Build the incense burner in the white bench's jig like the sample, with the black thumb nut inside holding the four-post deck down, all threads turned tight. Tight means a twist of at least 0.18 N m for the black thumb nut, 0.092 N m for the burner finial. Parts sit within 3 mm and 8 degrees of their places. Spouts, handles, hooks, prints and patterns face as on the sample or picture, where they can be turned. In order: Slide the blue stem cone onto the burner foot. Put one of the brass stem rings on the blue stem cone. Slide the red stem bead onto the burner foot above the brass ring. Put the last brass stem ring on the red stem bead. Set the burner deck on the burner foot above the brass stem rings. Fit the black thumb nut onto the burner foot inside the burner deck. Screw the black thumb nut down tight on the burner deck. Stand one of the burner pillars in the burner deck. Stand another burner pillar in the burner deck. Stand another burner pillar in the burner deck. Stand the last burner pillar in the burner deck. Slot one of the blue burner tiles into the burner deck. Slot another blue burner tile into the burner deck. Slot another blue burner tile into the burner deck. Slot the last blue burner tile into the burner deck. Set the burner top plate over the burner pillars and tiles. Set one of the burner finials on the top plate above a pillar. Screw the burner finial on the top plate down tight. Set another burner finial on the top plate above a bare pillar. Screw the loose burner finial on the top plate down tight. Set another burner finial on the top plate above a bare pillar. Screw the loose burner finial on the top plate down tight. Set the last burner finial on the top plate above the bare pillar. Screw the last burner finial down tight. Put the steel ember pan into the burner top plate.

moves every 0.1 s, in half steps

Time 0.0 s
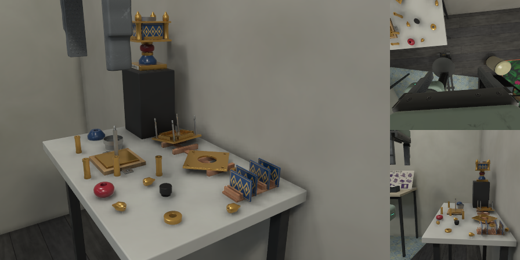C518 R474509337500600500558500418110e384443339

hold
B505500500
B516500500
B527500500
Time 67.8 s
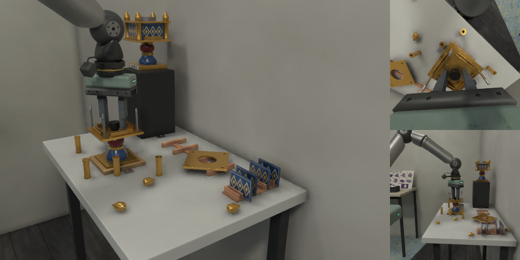C518 R450564447500600500401500510035e388460398

R500498500500396500500
R500500500500396500500
R500500500500398500500
R500500500500398500500
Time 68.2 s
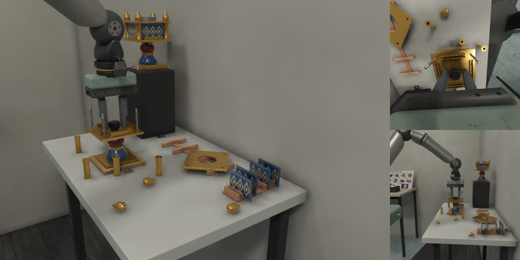C518 R450564447500600500422500437035e393458393

R500500500500398500500
R500500500500396500500
R500500500500396500500
R500500500500398500500
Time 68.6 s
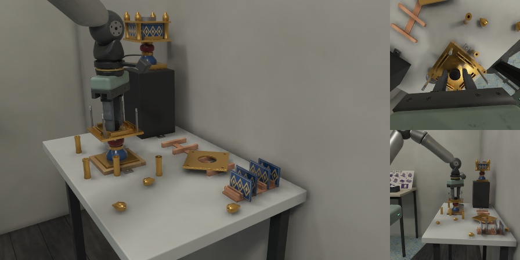C518 R450564447500600500490500401035e398457389

R500500500500398500500
R500500500500398500500
R500500500500398500500
R500500500498398499500
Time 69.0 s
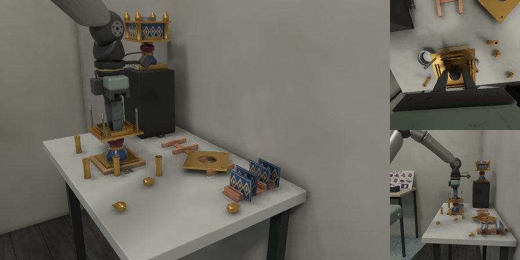C518 R450564447500600500562500422035e403457386

R500500500498398499500
R500500500500396500500
R500500500500396500500
R500500500500398500500
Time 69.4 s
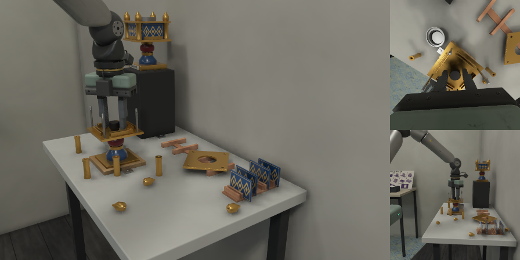C518 R450564447501600500599499489035e407456383

R500500500500398500500e513500490
R501500498500414500500
R500500500500454500500
R500500500500486500500
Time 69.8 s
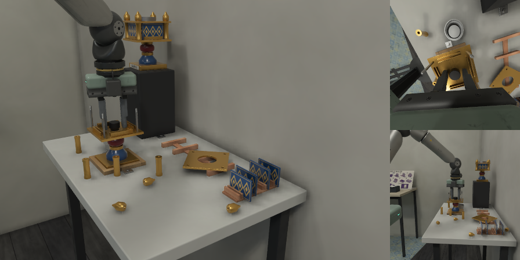C518 R450564446500600501593500538035e409457381

hold
hold
R500500500500502500465
hold
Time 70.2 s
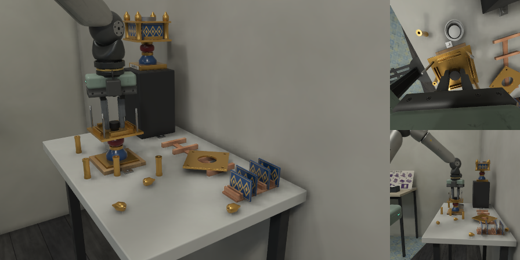C518 R450564447500600501593499538025e409456381

hold
hold
R500500500500514500500
R500500500500550500500
R500500500500580500500
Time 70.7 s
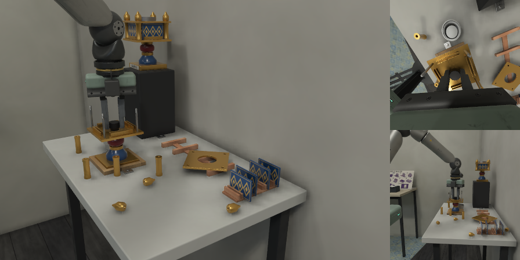C518 R450564447500600500597500523025e408456382

R500500500500592500500
R500500500500594500500
R500500500500594500500
R500500500500596500500
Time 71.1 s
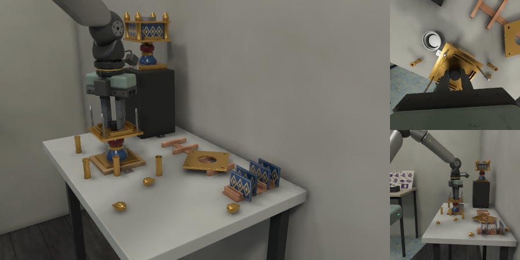C518 R450564447501600500590500457026e405456384

R500500500500596500500
R500500500502594501500
R500500500502594501500
R498500499500588500500
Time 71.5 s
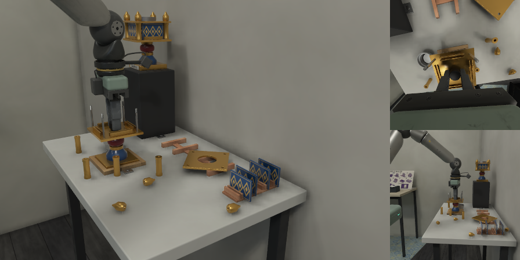C518 R450564447500600500541500409025e401457387

R500500500500570500500
R500500500500548500500
R500500500500524500500
hold
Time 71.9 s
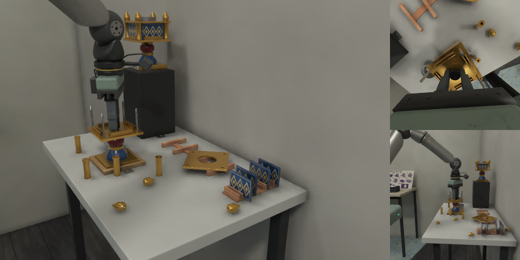C518 R450564447500600500507500400025e399457388

R500500500500504500500
hold
hold
R500500500500548500500
R500500500500594500500
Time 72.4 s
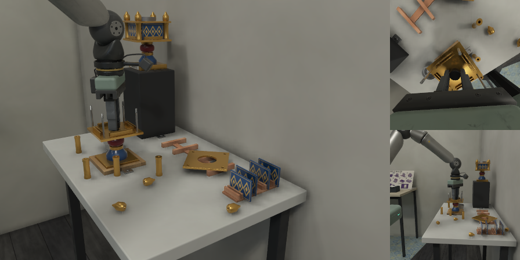C518 R450564447500600500493500400026e399457389

R500500500500610500500
R500500500502608501500
R500500500502588501500
R500500500500558500500
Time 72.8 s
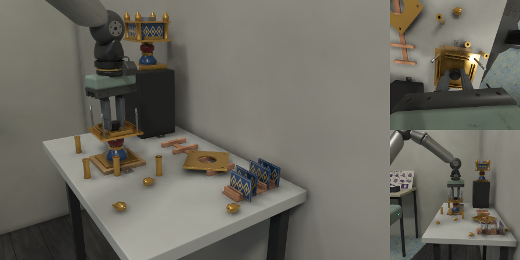C518 R450564447500600500428500431026e395458392

R500500500498530499500
hold
hold
R500502500502548501500e484504513
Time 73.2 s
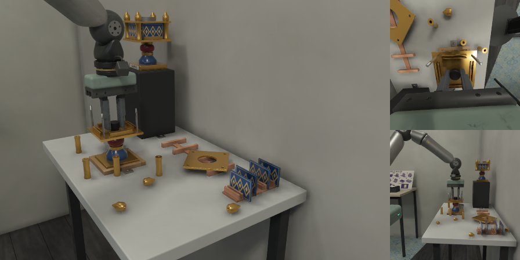C518 R450564447500600500420500440025e394458393

R500502500502596501500
R500502500500612500500
R501502498500608500500
R500500500500586500500
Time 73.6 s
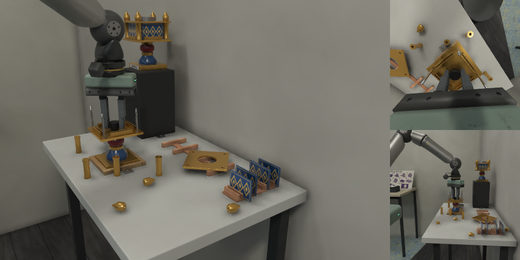C518 R450564447500600501401500510026e388460397

R500500500498558499500
R500500500500530500500
hold
hold
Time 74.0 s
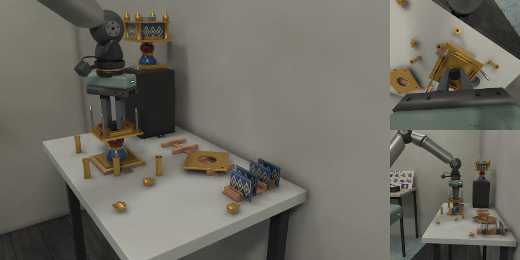C518 R450564447500600500406500535024e387461399

R500500500500502500511
hold
hold
R500500500500502500500
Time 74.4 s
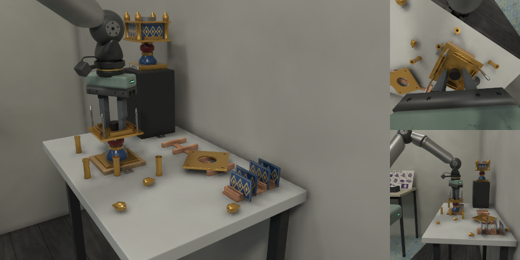C518 R450564447500600500407500536035e387461399

hold
hold
R500482500500498500500
R501458498500494500500
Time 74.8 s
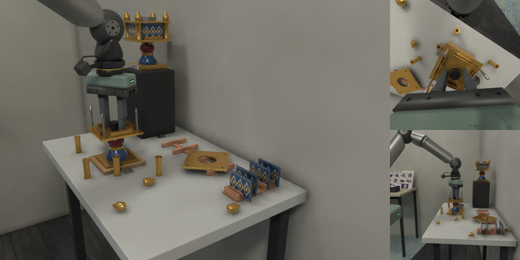C518 R450562447500600500407500536035e386460398

R512436492500484500500
R528430482500472500500
R554446469500466500500
R571472458500464500500
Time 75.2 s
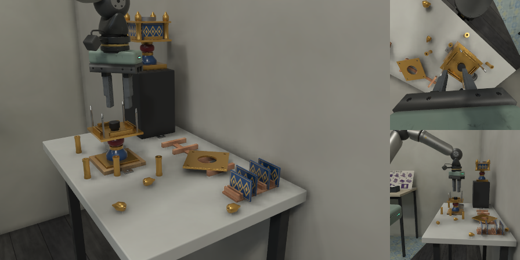C518 R456549443500600501402500518035e389457392

R581500452500464500500
R579522451500464500500
R567550459500464500500
R554570469498464499500
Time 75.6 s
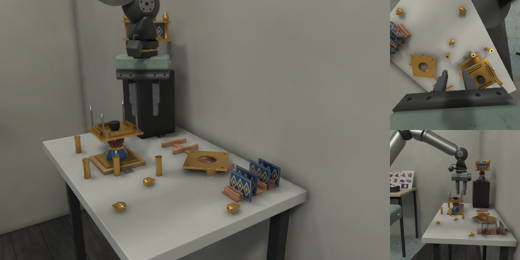C518 R473553433500600501400500491035e400459392

R538582479498466499500
R520582488500468500500
R508566494500476500500
R503544497500486500500
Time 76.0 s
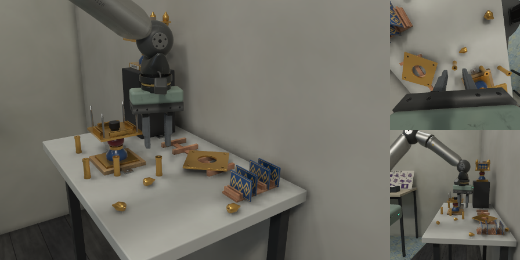C518 R478570430500600500405500468035e408465396

R500522500500494500500
hold
hold
R500500500
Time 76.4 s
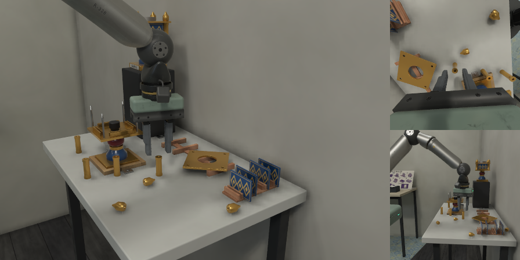C518 R478573430500600500406500465035e409466396

R500504500500500500493
R500518500
R500534500
R500536500
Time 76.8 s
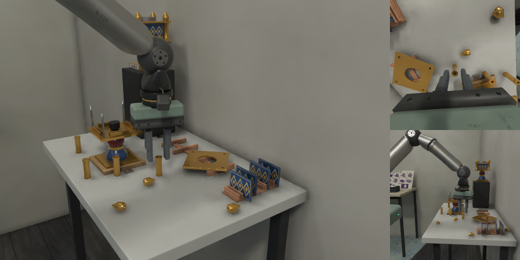C518 R478578430500600500406500465028e411467398

R501530498
R500518500
hold
hold
hold
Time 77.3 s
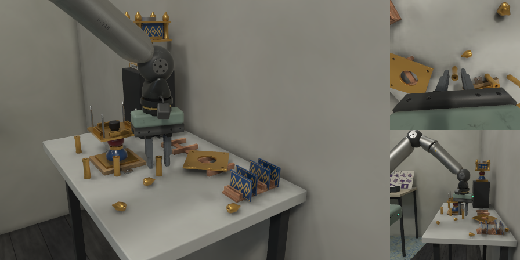C518 R478581430500600500406500465028e412469399

R500500500500500500472
hold
hold
hold
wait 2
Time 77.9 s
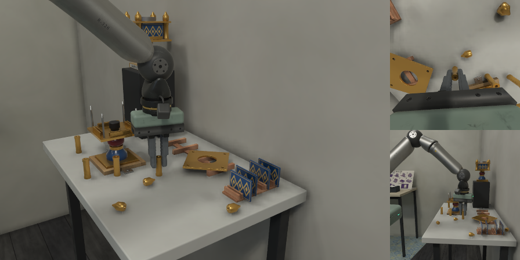C518 R478581430500600500406500465014e412469399

R500496500
R500480500500496500500
R500460500500492500500
R499436502500484500500
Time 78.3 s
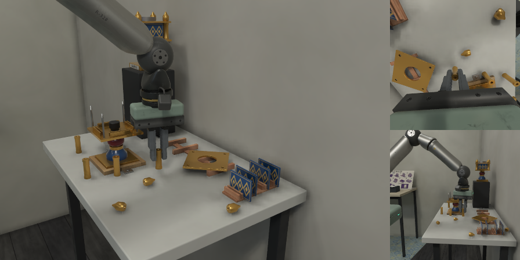C518 R478575430500600500408500461014e411467397

R495418506500474500500
R488408511500470500500
R482408519500470500500
R470412530500468500500
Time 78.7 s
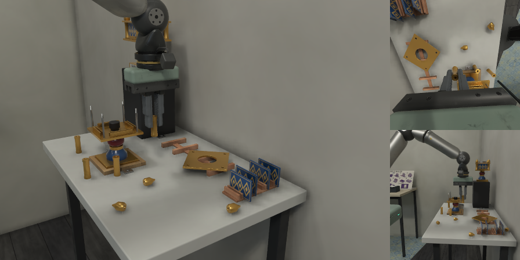C518 R475555433501600500419501441014e405460390

R463422539500468500500
R456434547499470502500
R455450548499474502500
R465480536500480500500
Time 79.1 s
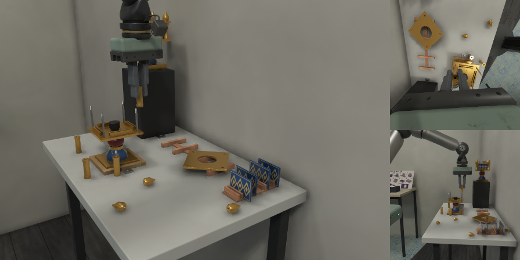C518 R466542443500600500433500425014e400456387

R479506519500488500500
R492510509
hold
R500500500
hold
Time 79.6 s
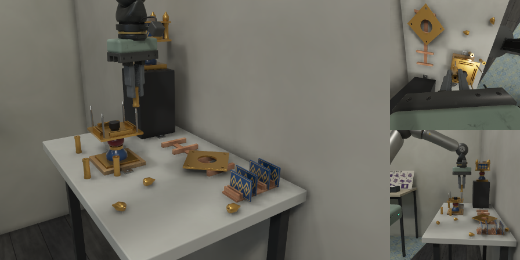C518 R464543444500600500436500423014e399456388

R500504500
R500514497
R500528497
R501550498
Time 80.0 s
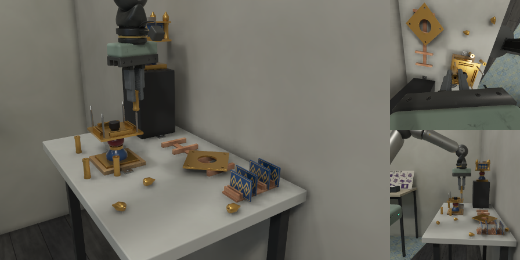C518 R464547444500600500436500423014e400457388

R500564500
R500558500
R500540500
R500520500
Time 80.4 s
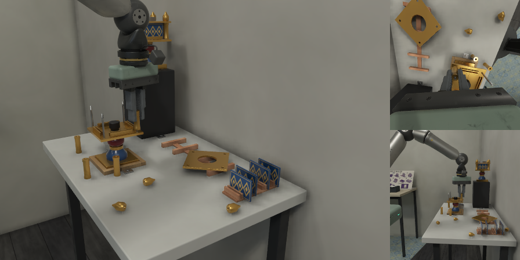C518 R464558444500600500436500423014e402460392

R500506500
hold
hold
R500500500500500500515
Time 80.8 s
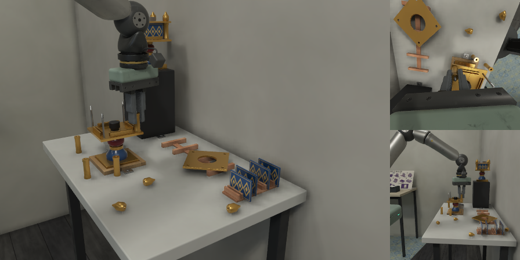C518 R464559444500600500436500423017e402460392

hold
R500500500
hold
R500490500
R500470500
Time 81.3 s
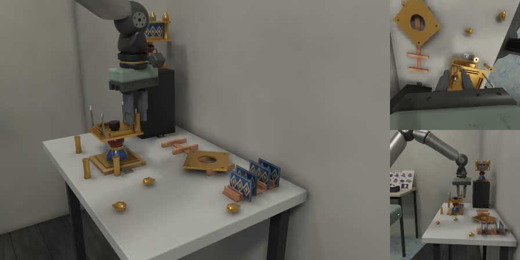C518 R464558444500600500436500423029e402460392

R486454504500494500500
R462450515500484500500
R437456526500474500500
R418464533500468500500
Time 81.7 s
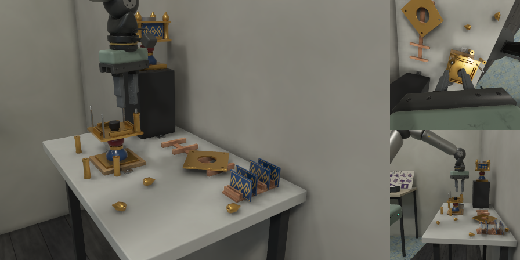C518 R456548447500600500445500416029e397456388

R409472539500466500500
R404478540500466500500
R404494540500466500500e463494498
R406518539500466500500
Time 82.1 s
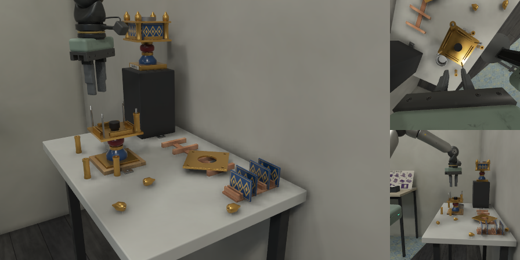C518 R436544456501600501468501405029e389453385

R418548533499466502500
R440574526500466500500
R462590518500466500500
R477594509500468500500
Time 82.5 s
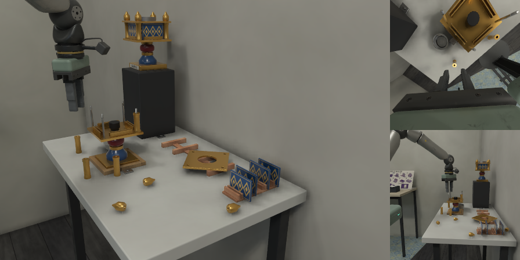C518 R422559462501600500494500400029e386456391

R489584504500474500500
R496562502502482501500
R500536500502490501500
R501514498500496500500
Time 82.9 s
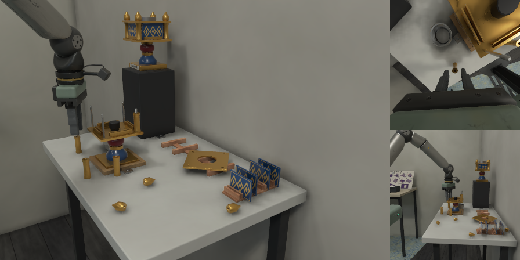C518 R420573462500600500509500400029e388460397

hold
hold
R500500500
R500510500
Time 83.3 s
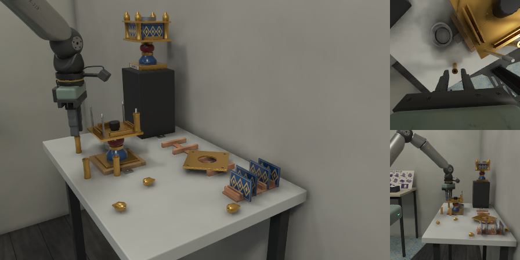C518 R420573462500600500509500400029e388460397

R500528500
R500536500
R500534500
R500524500
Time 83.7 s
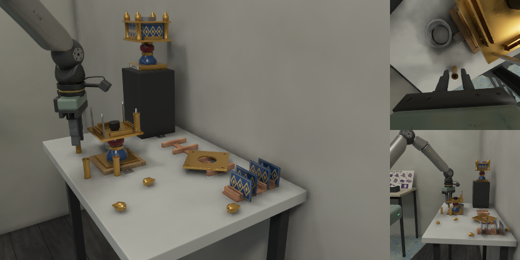C518 R420580462500600500509500400029e389463400

hold
hold
hold
R500500500500500500471
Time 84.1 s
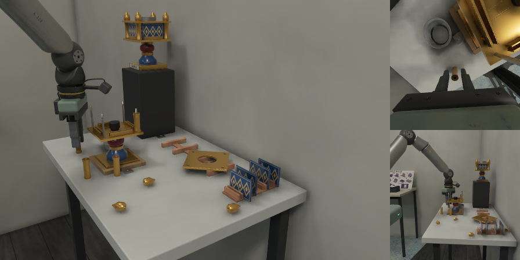C518 R420581462500600500509500400028e389463401

hold
hold
hold
R500490500
R500472500500498500500
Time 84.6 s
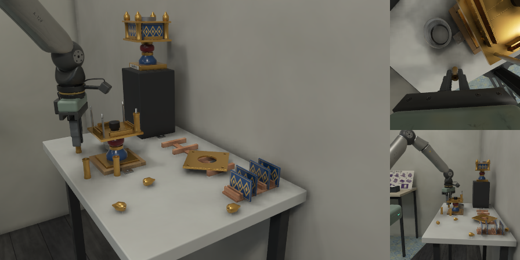C518 R420580462500600500509500400015e389463400

R501450498500494500500
R504428498500488500500
R508412494500486500500
R516406487500484500500
